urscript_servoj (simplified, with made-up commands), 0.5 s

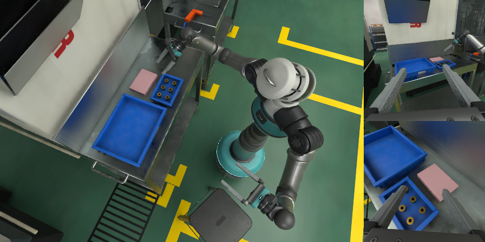R joints -3 55 45 103 -111 87 -10, 394 -501 1014, 73 5 -69, 0 -100 -6, 80. L joints 16 31 33 123 -68 88 -27, 347 183 1138, 40 -92 -7, -92 -40 5, 80. Torso joints 217. Camera 564 253 1983, -14 -38 -91, -92 39 -2
right: servoj([-0.0525, 0.9523, 0.7935, 1.8016, -1.9414, 1.5139, -0.1796])
right: rq_move(0)
left: servoj([0.2720, 0.5475, 0.5724, 2.1449, -1.1942, 1.5331, -0.4664])
left: rq_move(0)
set_torso([0.217])

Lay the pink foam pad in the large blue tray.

right: servoj([0.0950, 1.1398, 0.4850, 1.4744, -1.9739, 1.4650, -0.2272])
left: servoj([0.2749, 0.5500, 0.5723, 2.1455, -1.1927, 1.5327, -0.4627])
set_torso([0.216])
